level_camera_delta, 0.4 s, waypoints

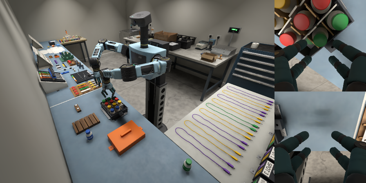R -378 620 1032, 0 100 0, -62 0 78, 41, tips 19 -29 131, 19 29 131, -19 28 131, -19 -28 131. L -268 664 896, 0 100 0, -99 0 12, 46, tips 19 31 131, 19 -32 131, -19 -26 131, -19 26 131. Base. Camera 768, -2 57 82, 100 3 0

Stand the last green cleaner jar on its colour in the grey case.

R500500500500500500499t500499500i500500500m500500500r500500500 L600475395500500500495t500498500i500503500m500497500r500503500 B500500500
